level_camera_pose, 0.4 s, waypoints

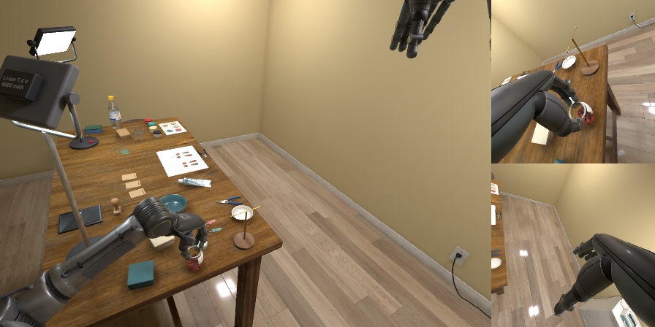R 353 53 617, 0 100 0, 27 0 96, 114, tips 18 -13 147, 25 124 148, 5 125 149, -15 125 145, -33 123 122. L -127 658 553, 0 100 0, -45 0 -89, 39, tips 18 -28 148, 28 -84 149, 7 -85 149, -12 -48 79, -26 -47 71. Camera 747, 3 52 86, 100 -6 0
R588513404500600500527500596114t500500500i500500500m500500500r500500500l500500500 L468664388500600500455500411039t500500500i500500500m500500500r500500500l500500500

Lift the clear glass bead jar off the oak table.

L468664388500600500455500411028t500489498i500506499m500506498r500500498l500500499
